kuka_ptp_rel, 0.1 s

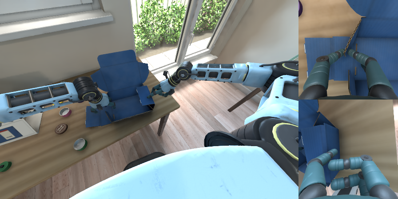R joints 88 73 -106 118 -87 48 -45, 446 -205 49, 21 43 -88, -3 -89 -45, 0, tips 17 -33 133, 19 -21 85, -19 -22 80, -19 -75 123. L joints 94 37 -109 109 -107 69 -14, 478 106 48, 26 -1 -97, -3 -100 0, 3, tips 19 6 130, 19 -13 133, -19 -57 131, -19 41 133. Torso joints 588. Base. Head -20 55. Camera 117 -25 538, 53 -20 -82, -35 -94 0

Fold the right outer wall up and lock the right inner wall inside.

L: GRIP(0.0)
L: SET_index({index_x 0.0, index_y 3.1, index_z -1.9})
L: SET_ring({ring_x 0.0, ring_y -1.5, ring_z -0.3})
